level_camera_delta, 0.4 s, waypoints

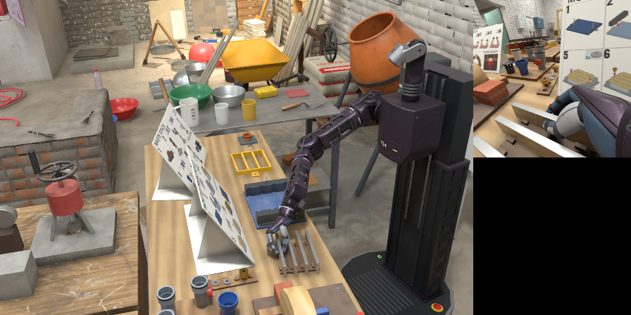R 86 993 1158, 13 70 -71, -98 0 -18, 5, tips 13 30 104, 18 48 105, 4 47 105, -11 46 103, -23 45 92. Base. Camera 1031, -3 48 88, 100 6 0

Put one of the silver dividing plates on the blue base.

R501474501500500500495t507541471i498474485m500487493r502492496l500498500 B500500500
